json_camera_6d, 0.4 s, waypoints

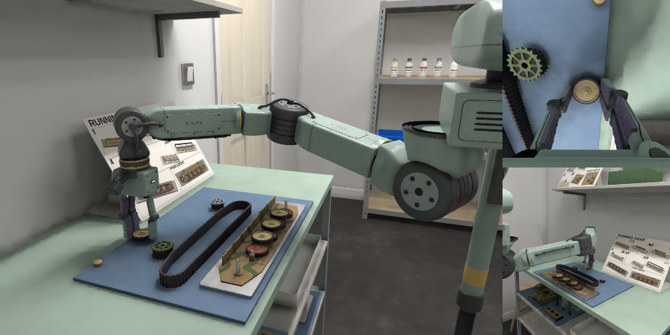R -253 142 853, 1 96 29, -93 -10 35, 47. Base. Camera 417, -1 -96 -29
{"arm": {"position": [-0.253, 0.142, 0.853], "rotation": [-0.359, 0.279, -0.891, -0.933, -0.095, 0.347], "gripper": 0.047}, "base": [0.000, 0.000, 0.000]}

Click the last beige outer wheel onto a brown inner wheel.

{"arm": {"position": [-0.234, 0.103, 0.831], "rotation": [-0.359, 0.279, -0.891, -0.933, -0.096, 0.346], "gripper": 0.038}, "base": [0.000, 0.000, 0.000]}
